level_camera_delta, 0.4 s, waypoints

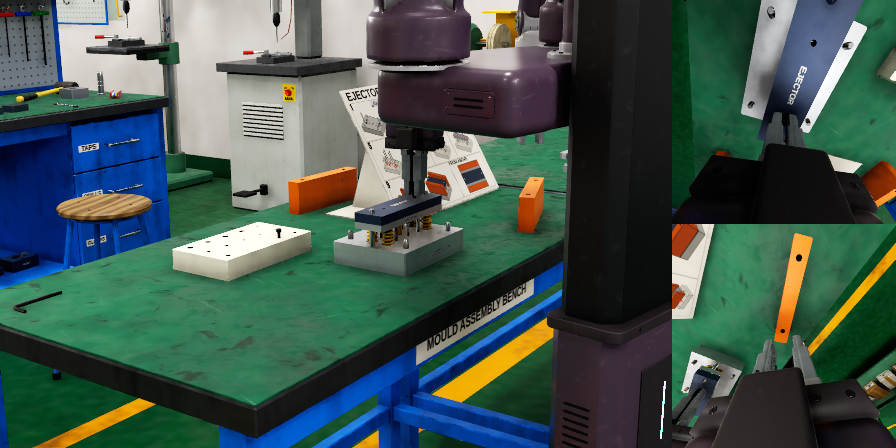R 375 308 1877, -1 100 0, 100 1 9, 26. L 135 370 1716, 0 100 -1, -88 0 47, 9. Base. Camera 487, 0 25 97, 100 2 0

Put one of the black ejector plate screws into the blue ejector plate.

R500500500 L500501500500536500492
